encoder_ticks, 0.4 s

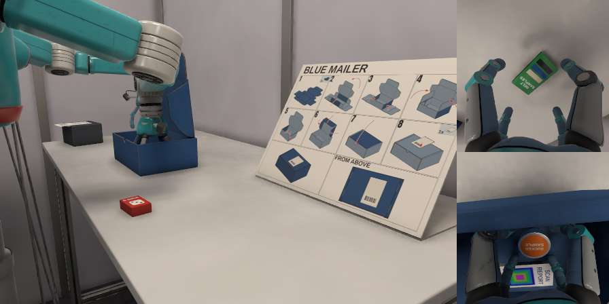R joints 69 22 -78 85 -109 80 129, 428 -39 15, 1 1 -100, -61 79 0, 73, tips 0 -40 123, 41 0 122, 0 46 123, -44 0 123. L joints 61 46 -52 52 -107 85 102, 584 395 61, 1 0 -100, 5 100 0, 111, tips 0 62 123, 62 0 123, 0 -62 123, -62 0 123. Torso joints 520. Base. Camera 74 -947 244, 54 82 -21, 83 -55 -2
2828,2301,1162,3020,807,2963,3514,73,0,-40,123,41,0,122,0,46,123,-44,0,123,2737,2568,1454,2642,827,3016,3205,111,0,62,123,62,0,123,0,-62,123,-62,0,123,520,0,0,2048

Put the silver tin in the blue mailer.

2838,2310,1170,3038,817,2976,3522,65,0,-40,123,41,0,123,0,40,123,-40,0,123,2737,2568,1454,2642,827,3016,3205,112,0,62,123,63,0,123,0,-63,123,-62,0,123,520,0,0,2048
